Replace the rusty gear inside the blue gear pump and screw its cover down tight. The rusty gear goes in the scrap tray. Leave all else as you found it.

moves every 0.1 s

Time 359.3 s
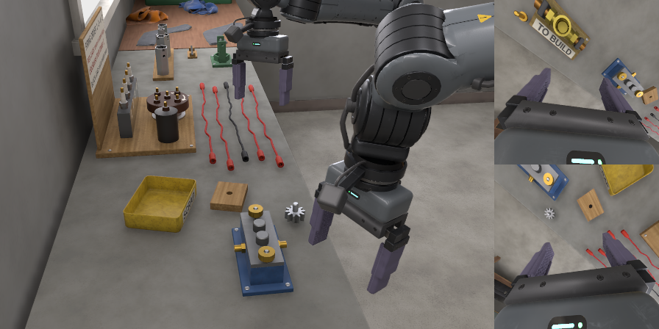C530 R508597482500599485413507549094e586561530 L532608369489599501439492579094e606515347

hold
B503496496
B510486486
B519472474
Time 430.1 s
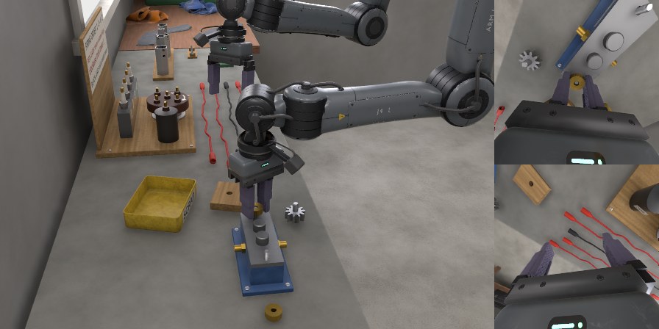C530 R490612524497599485422507563094e575576558 L505638439500600500419500442028e594580448

L500499500500446500500
L500498500500446500500
L500498500500445500500
L500498500500445500500
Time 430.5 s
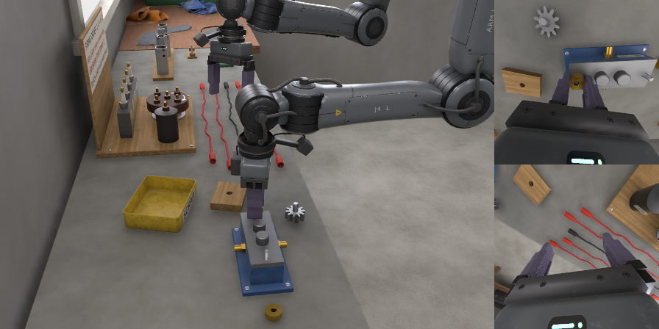C530 R490612524497599485422507563094e575576558 L505638439500600500489500401028e595580447

L500498500500446500500
L500498500500446500500
L500498500500446500500
L500498500500446500500
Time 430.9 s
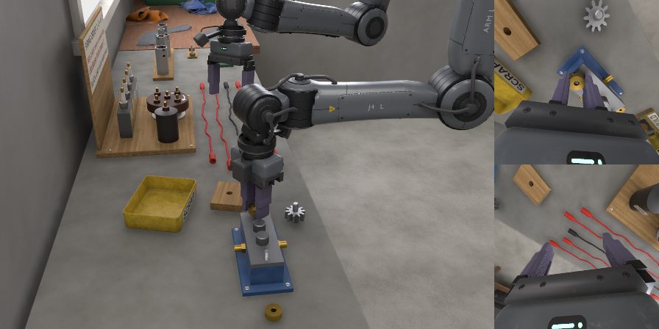C530 R490612524497599485422507563094e575576558 L505638439500600500566500425028e593580445

L500498500500445500500e489499492
L500498500500445500500
L500498500500446500500
L500498500500446500500
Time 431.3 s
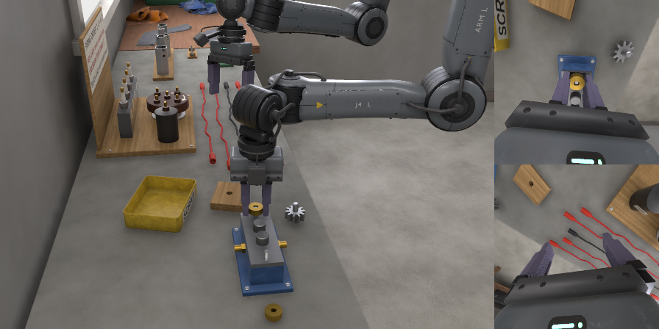C530 R490612524497599485422507563094e575576558 L505638439500600500600500510028e589579443

L500497500500446500500
L500497500500446500500e491499494
L500497500500446500500e496499495
L500497500500445500500e499500496
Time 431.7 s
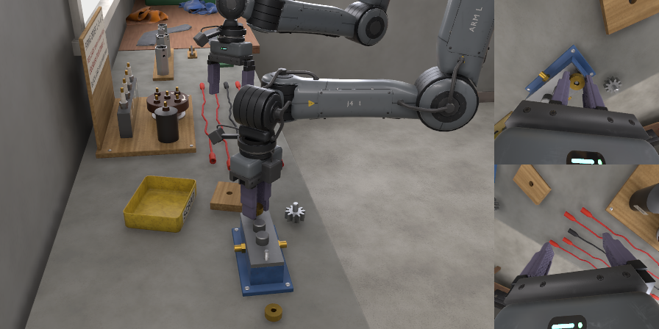C530 R490612524497599485422507563094e575576558 L505638439500600500559500580028e585579442

L500497500500445500500e500500495
L500499499500446500500e500500498
L500500500500449500500e500500500
L500500500500465500500
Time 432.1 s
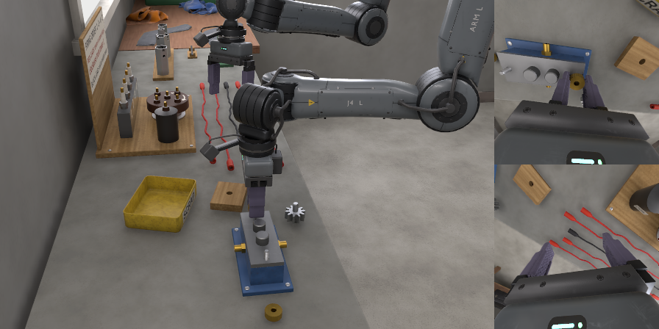C530 R490612524497599485422507563094e575576558 L505637439500600500493500600028e585579440

L500500500500483500500
L500500500500494500500
hold
hold
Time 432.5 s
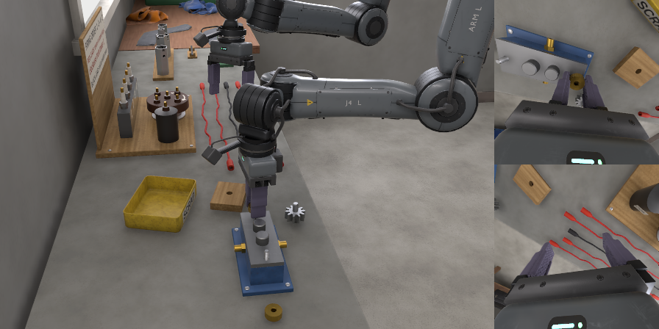C530 R490612524497599485422507563094e575576558 L505637439500600500477500597028e584579440

L500493500
L500486500500501500500e502499481
L499483499500504500500
L498483500500508500500
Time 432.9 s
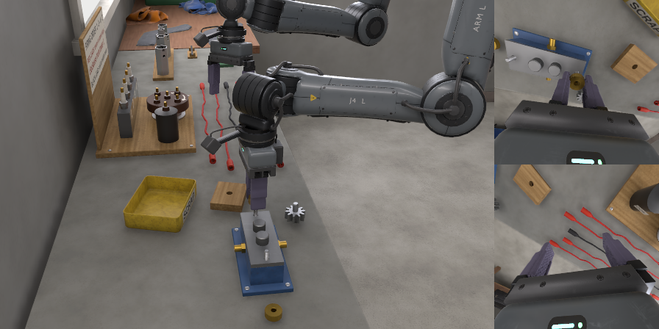C530 R490612524497599485422507563094e575576558 L505632439500600500480500598028e585578434

L494490499500518500500
L491499498500528500500
L490504499501537500500
L488505498500543500500
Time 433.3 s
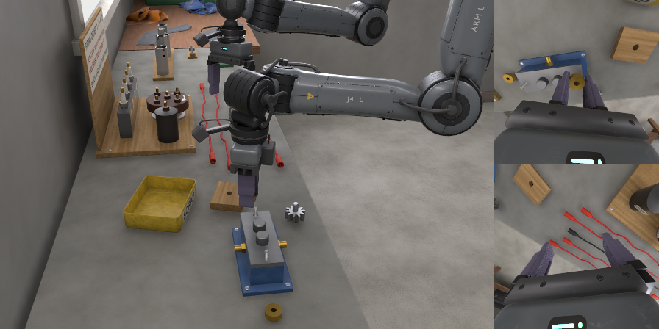C530 R490612524497599485422507563094e575576558 L501631439500600500520500598028e584578435

L487505497500545500500
L487505497500546500500
L487505498500546501500
L487505498500546501500
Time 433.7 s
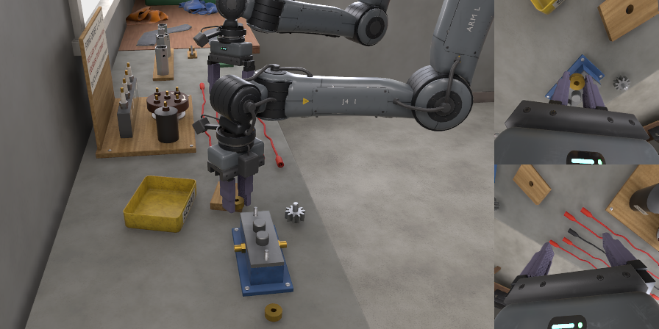C530 R490612524497599485422507563094e575576558 L495633437500600500584500555028e582579442

L487505497500547500500
L487505497500547500500
L487504497500546500500
L487505498500546500500
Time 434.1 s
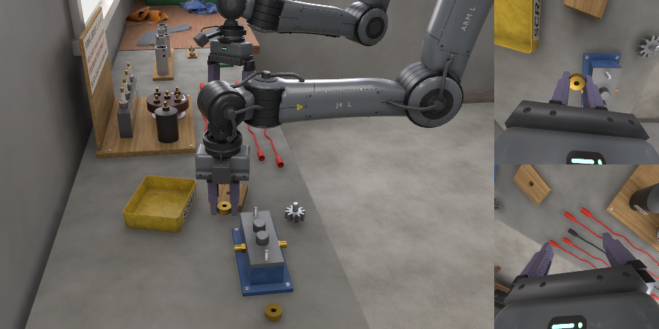C530 R490612524497599485422507563094e575576558 L489636436500600500599500486028e578578445

L487507498500546500500
L487509498500545500500
L489517498500540500500
L491525498501533501500
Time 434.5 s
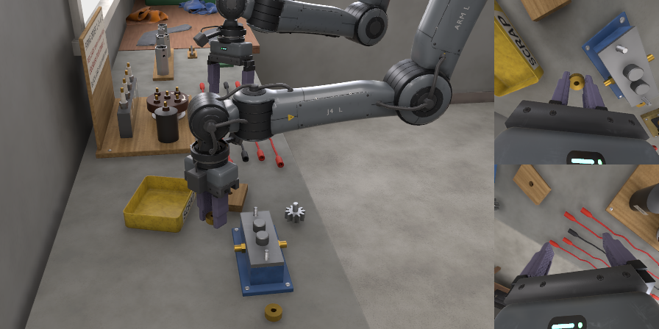C530 R490612524497599485422507563094e575576558 L484642435500600500570500429028e574577445

L494528498501522501500
L497527499500512500500
L498521499499505500500
L500513500500501500513
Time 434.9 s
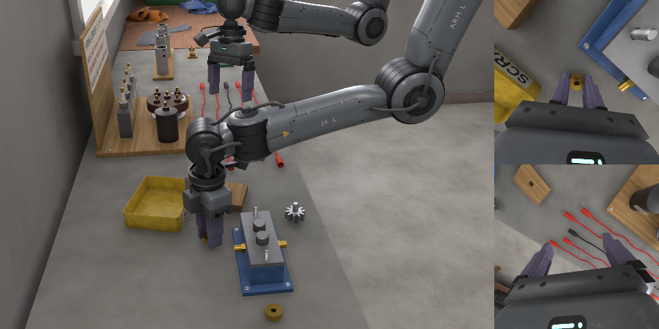C530 R490612524497599485422507563094e575576558 L482652435500600500557500418028e570577444

L500506500
hold
hold
hold
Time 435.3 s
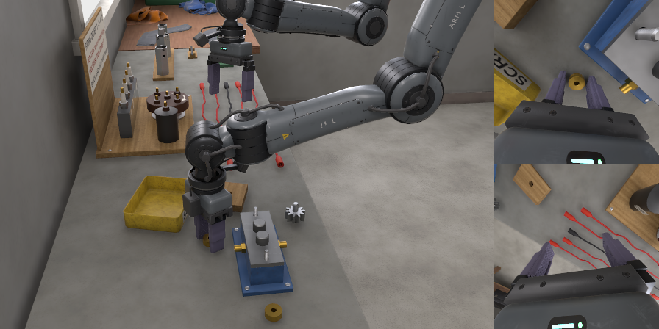C530 R490612524497599485422507563094e575576558 L482654435500600500557500418041e569576444

hold
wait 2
L500491500
L500479500500501501536
L501465500499505502500
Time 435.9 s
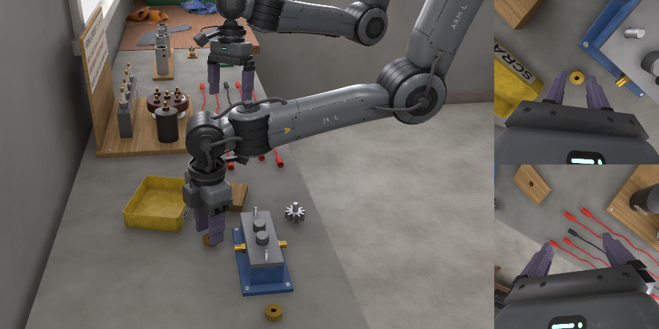C530 R490612524497599485422507563094e575576558 L482647435499600500556501417041e571577445

L503456499499512502500
L505459497498523505500
L507470496497533508500
L510483495495541509500
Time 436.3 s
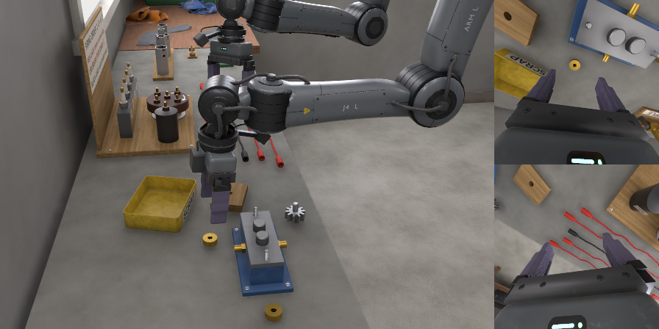C530 R490612524497599485422507563094e575576558 L485631434489599498520501402077e579579445

L509492494492545510500
L509496494489547511500
L510496494487547511500e528500477
L510496494485546510500e528496462
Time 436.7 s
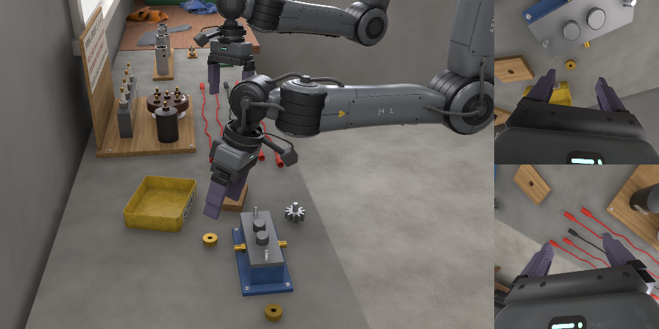C530 R490612524497599485422507563094e575576558 L489629431470595495452481415077e591579439

L510496493483546510500e527489445
L510496494482545509500
L510496494480544509500
L510495495477543509500
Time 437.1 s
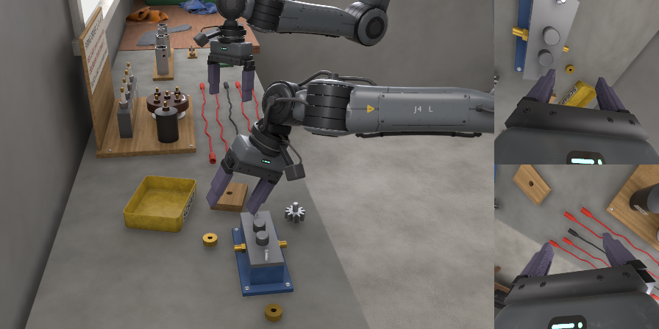C530 R490612524497599485422507563094e575576558 L493627429453588493415453474077e602570410

L510495495475542509500e503451428
L510496495473540509500e496452443
L510495494471539509500e491457455
L511495493469538509500e490466468
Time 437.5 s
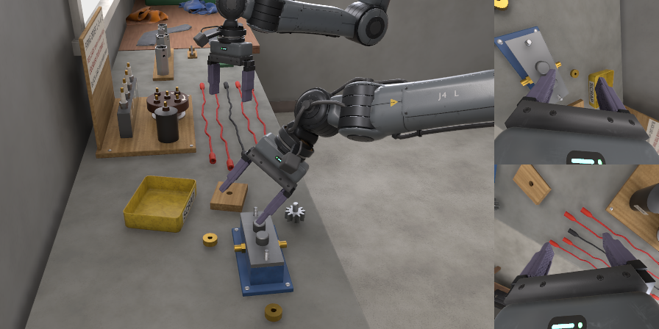C530 R490612524497599485422507563094e575576558 L498625426437578491429448547077e600550383

L510494494467537508500e492476480
L510495494466534508500
L509496494466531508500
L509502495469526507500
